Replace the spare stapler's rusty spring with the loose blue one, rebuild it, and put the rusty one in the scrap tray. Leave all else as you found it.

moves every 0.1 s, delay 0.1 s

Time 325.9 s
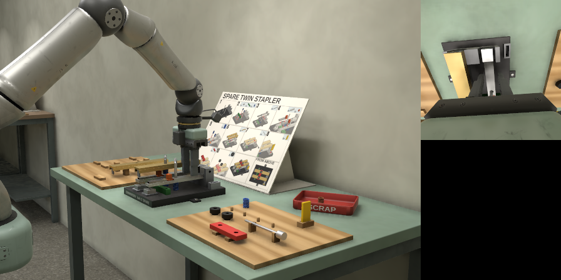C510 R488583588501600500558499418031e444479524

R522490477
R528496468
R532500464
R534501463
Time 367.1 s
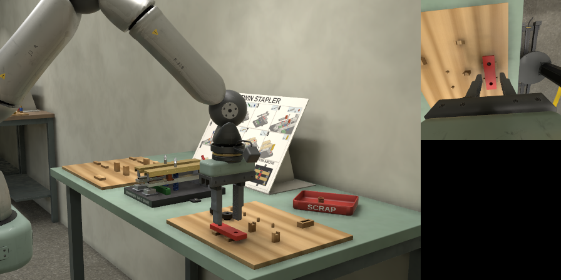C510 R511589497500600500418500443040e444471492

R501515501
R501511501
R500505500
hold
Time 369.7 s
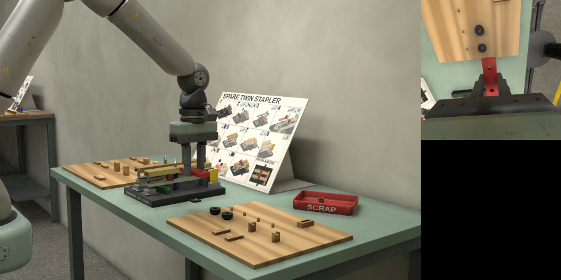C510 R490573550500600499417500444027e427462511

R481488548
R481489548
R481489547
R481489547
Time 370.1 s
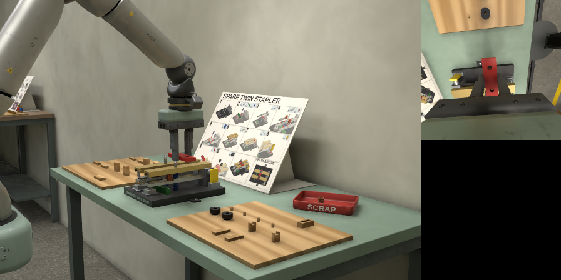C510 R482568569500600499417500444027e424463517

R481490545
R486497536
R490504525
R495511513
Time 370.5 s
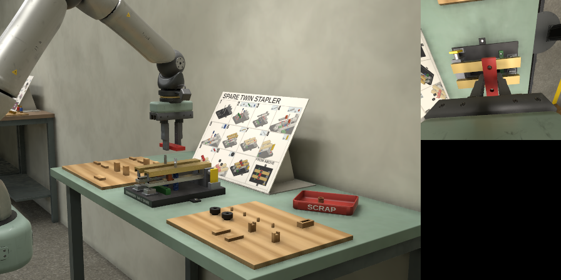C510 R475566586500600499417500444027e422465525

R498512506
R500510501
R500505500
R500502500500499499500
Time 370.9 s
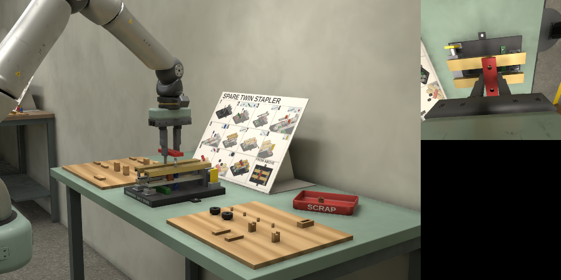C510 R474570589500600499417500444027e424467528

hold
R500500500500500500500
hold
hold
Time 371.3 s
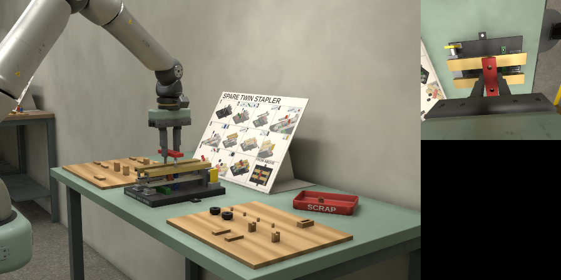C510 R474571589500600499418500443027e424467529

R499502500
R499504500
R499505500
R499505500
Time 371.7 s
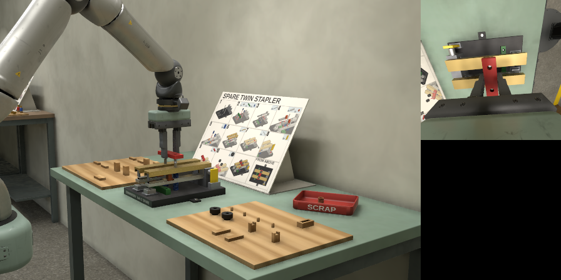C510 R474572589500600499418500443027e424467529

R500505500
R500506500
R500506500
R500506500
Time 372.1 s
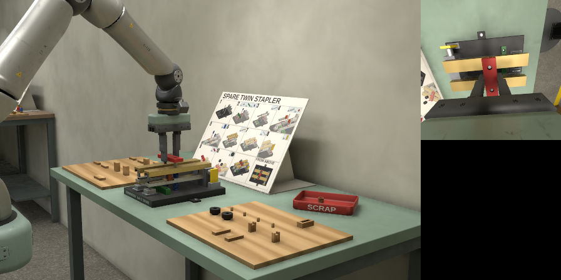C510 R474574589500600499418500443027e424468530

R500505500
R500505500
R500506500
R500505500e505502499
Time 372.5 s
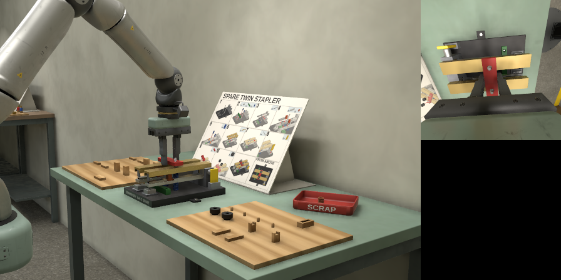C510 R474577589500600499418500443027e425469531

R500503500
hold
hold
R500500500500500500513
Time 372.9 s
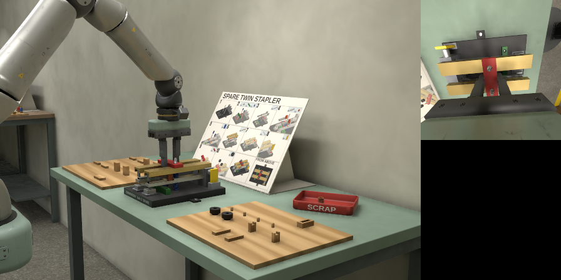C510 R474578589500600500418500443027e426469530

hold
hold
hold
R500496500
R500490500
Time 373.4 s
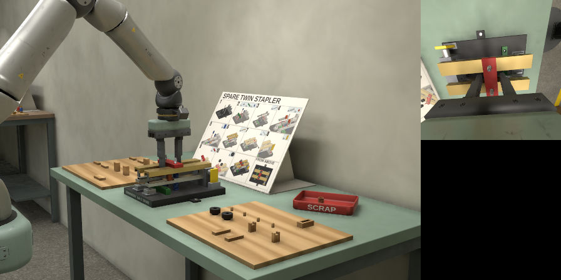C510 R474578589500600500418500443040e426469530

R502483497500498500497
R504478494500493500500
R509481485500484500500
R515490474500472500500
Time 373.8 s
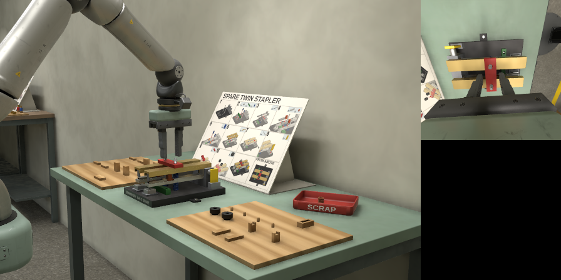C510 R475570587501600500423500437037e425467527

R522500464500462501500
R525505459500456501500
R526508455500452500500
R527508454500451500500
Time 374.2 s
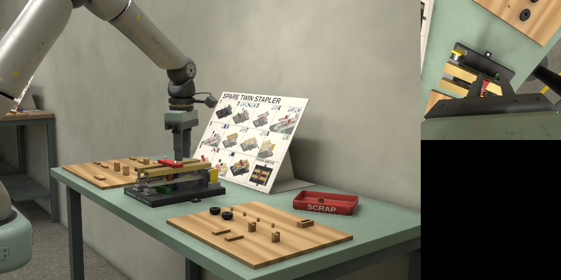C510 R485570571500600500471500404037e428465517

R527509455499451500500
R527509455499451500500e518505469
R527508455500451500500
R527508454500451500500
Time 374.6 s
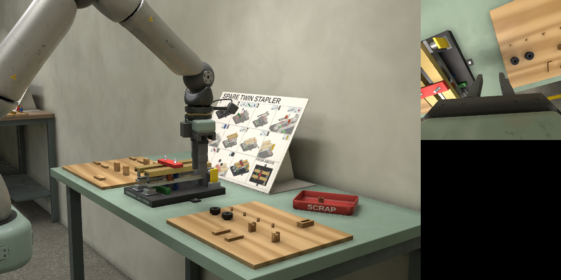C510 R499574548500600500552500415037e438467501

R526509456500452500500
R526509457500454500500
R522512463499461500500
R514516475499472500500
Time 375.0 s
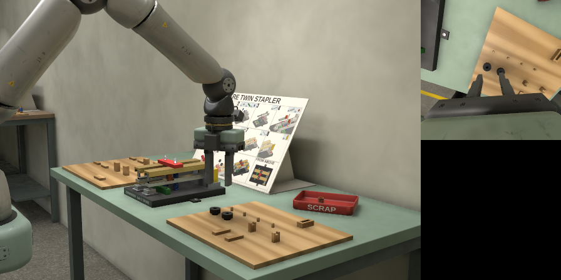C510 R509578531500600500592500460037e443471491

R509518487500484500500
R505517493500493500500
R501513498500497499500
R499508500
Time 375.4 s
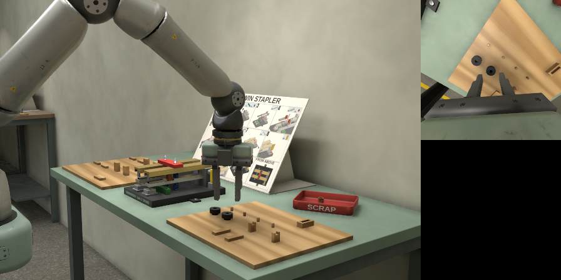C510 R512585526500600500598500481037e448475486

R500503500
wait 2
R500500500
hold
R500503500
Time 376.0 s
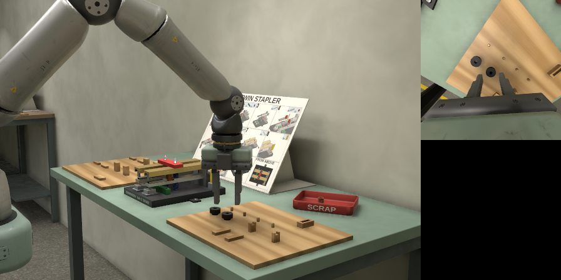C510 R512587526501600500598499482037e449476486

R500507500
R500512500
R500517500e509510499
R500518500
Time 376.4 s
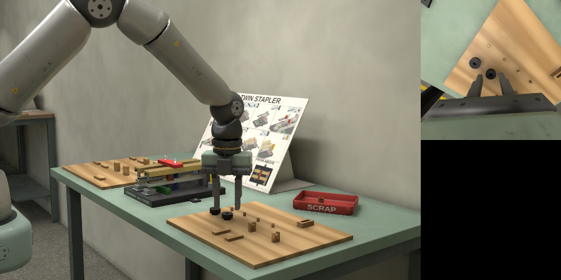C510 R512590526501600500598499482037e450477486

R500514500
R500508501
hold
hold
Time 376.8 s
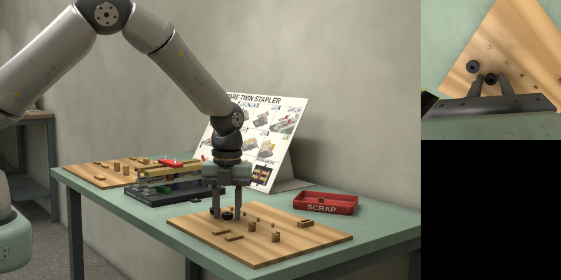C510 R512596526500600500598500482037e453480486

R500500500500500500463
hold
hold
hold
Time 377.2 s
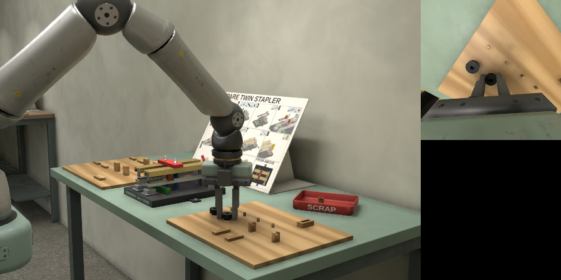C510 R512596526500600500598500482024e453481486

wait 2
R500493500
R499486501500499500500
R496480506500494500500
R492477513500487501500
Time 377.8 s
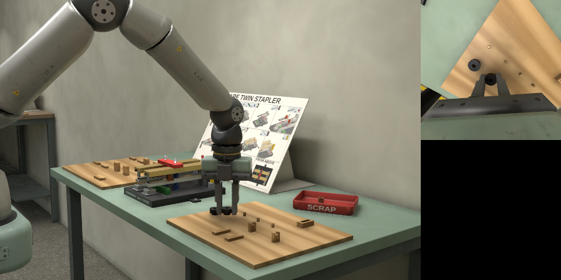C510 R511590527501600500599499486024e451478486

R485477525500475500500
R478480536500465500500
R475483541499459500500
R475483542500458500500
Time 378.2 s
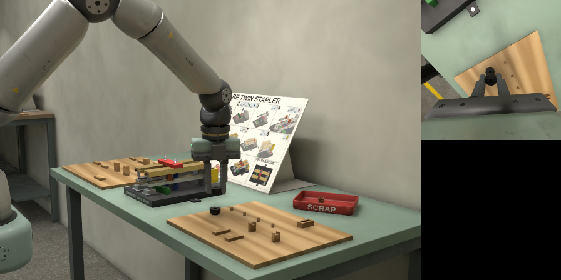C510 R504582539501600500597499526024e448475487

R474483542500458501500e500500506
R474483542500458501500e502502507
R475484542500458500500e503502509
R475484542500458500500
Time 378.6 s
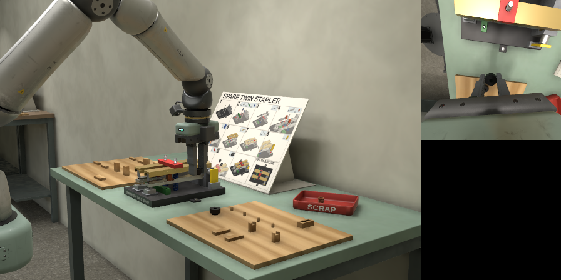C510 R493575557500600500561500579024e447474491

R475484542500458500500
R474483542500458500500
R474483542500458500500
R475484542500458501500
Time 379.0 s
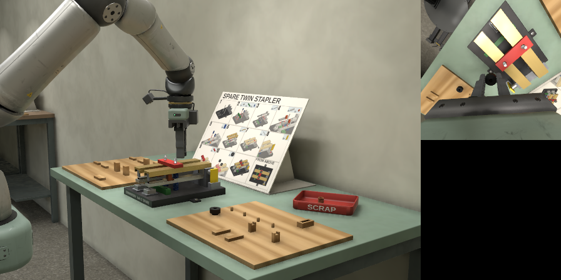C510 R481567576501600499501501600024e449476497

R477487539500461501500
R480492533500466500500
R485501524501476500500e508513514
R491510515501486500500
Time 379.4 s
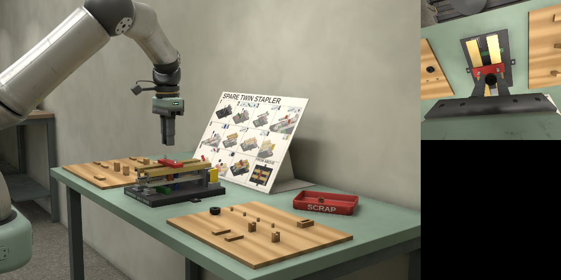C510 R472563591500600499448501586024e451480506

R497515506500493500500
R498514503
R499510501
R500506500
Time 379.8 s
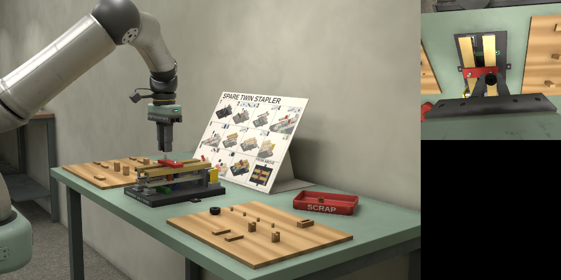C510 R470568594500600500440501580024e454484509

hold
hold
hold
R500503500
R500507500
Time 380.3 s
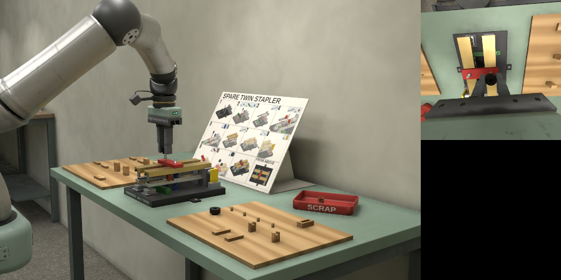C510 R470570594501600500441501580024e455485509

R500508500
R500507500500502500500
R500505500500512500500
R500502500501525500500
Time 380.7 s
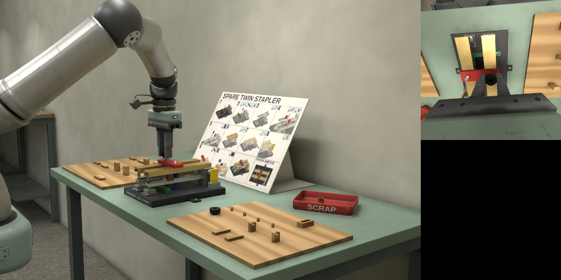C510 R470573594500600499442501581024e455486510

R500500500500541500500
R500500500500553500500e488488508
R500501500500558500500
R501501500500559500500
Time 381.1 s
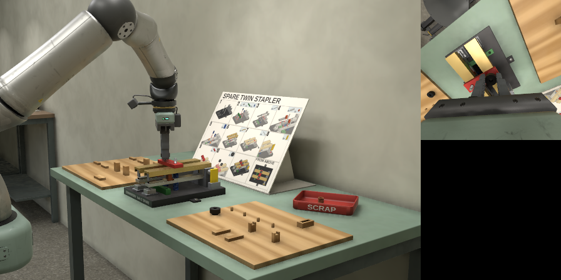C510 R470573594500600500495500600024e451482512

R500501500500559500500
R500501500500558499500
R500501500500558499500
R500501499500559500500e486492509
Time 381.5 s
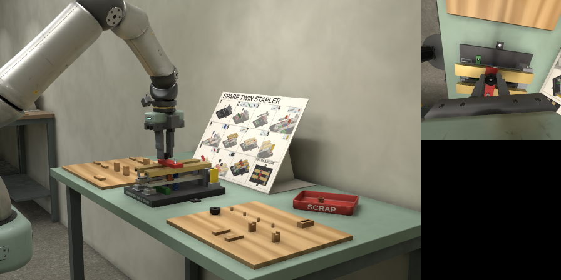C510 R470573594500600500582500558024e442475518

R500501499500559500500
R500500499500559500500
R500500499500559500500
R500501499500559500500
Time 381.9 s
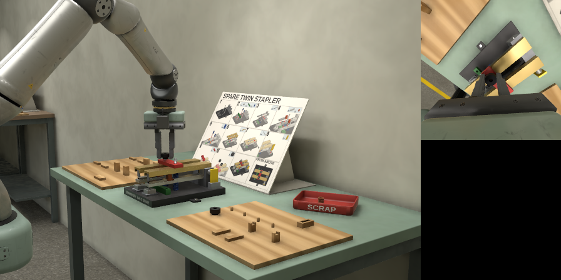C510 R470573594500600500598500483024e437473521

R499500499500559499500
R499500499500559499500e488496509
R499501499500558500500
R499500499500559500500
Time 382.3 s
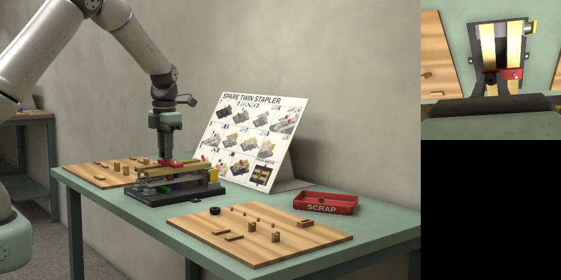C510 R470573594500600500548500412024e431470526

R499500500500559500500
R499500500500558500500
R499500500500559500500
R499500500500559500500
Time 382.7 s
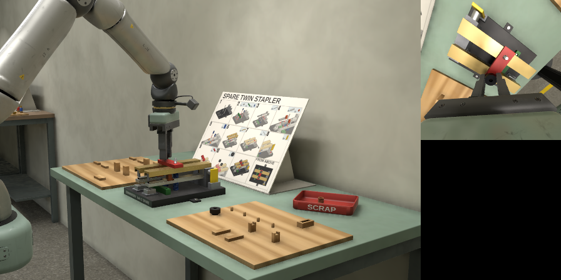C510 R470573594500600500461500408024e425469530

R499501500500558500500
R499501500500559500500
R500501501500559500500e491500508
R500500501500556499500
